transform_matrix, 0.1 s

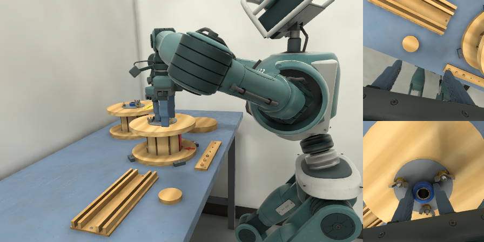R 491 -31 154, 0 -1 -100, -45 -89 1, 37. L 358 230 225, 1 0 -100, 18 -98 1, 80. Base. Camera 81 905 424, 32 -91 -28, -95 -32 -5
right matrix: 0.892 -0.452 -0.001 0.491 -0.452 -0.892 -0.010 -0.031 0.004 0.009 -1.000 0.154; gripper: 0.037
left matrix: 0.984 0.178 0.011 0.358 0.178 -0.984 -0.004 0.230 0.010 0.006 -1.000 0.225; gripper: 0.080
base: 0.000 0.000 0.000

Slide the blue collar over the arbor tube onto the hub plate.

right matrix: 0.892 -0.452 -0.001 0.491 -0.452 -0.892 -0.010 -0.031 0.004 0.009 -1.000 0.148; gripper: 0.000
left matrix: 0.984 0.178 0.011 0.358 0.179 -0.984 -0.004 0.230 0.010 0.006 -1.000 0.225
